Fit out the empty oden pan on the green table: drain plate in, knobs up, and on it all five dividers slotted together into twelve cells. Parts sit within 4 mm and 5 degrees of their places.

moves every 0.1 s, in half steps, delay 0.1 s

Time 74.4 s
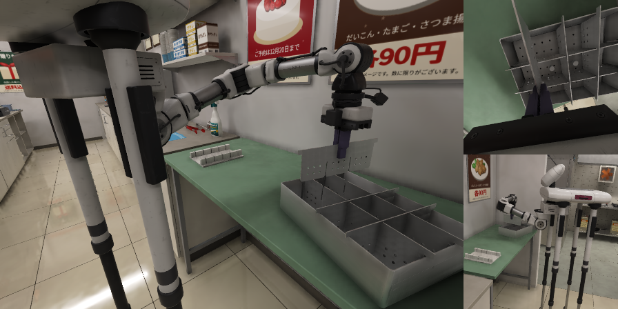C519 R568552379500600500533500406002e507500445

hold
hold
R498510500
R498522500
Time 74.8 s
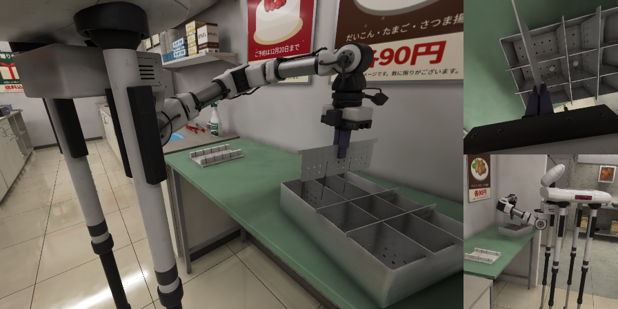C519 R568552379499600500533500406002e507500445

R498530500
R500528500
R500526500
R500526500
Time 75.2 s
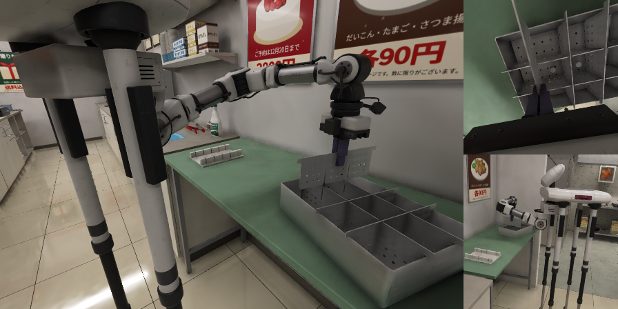C519 R568558379499600500533500406002e507503446

R500524500
R500526500
R498534500e502512502
R498544500e502514502
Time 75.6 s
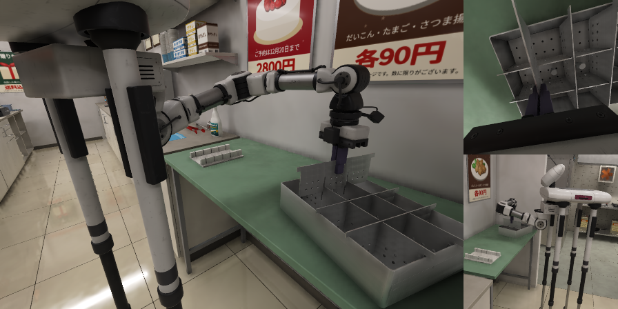C519 R568564379499600500533500406002e508506447

R500550500e504520502
R500552500e506524502
R500548500e504524504
R500540500e504520502
